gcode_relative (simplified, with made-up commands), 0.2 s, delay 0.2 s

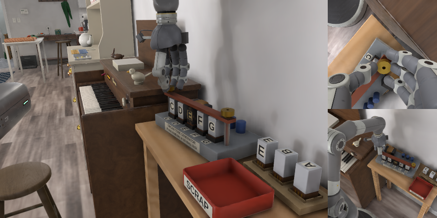R 560 175 936, 0 0 -100, 61 79 0, 24, tips 0 -21 175, 30 15 176, 0 26 179, -30 15 176. Camera 436 -642 1130, 12 94 -32, 99 -14 -4

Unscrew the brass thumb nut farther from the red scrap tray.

G91 G1 X0.9 Y0.4 Z0.1 A0.0 B0.0 C23.2 S8.6
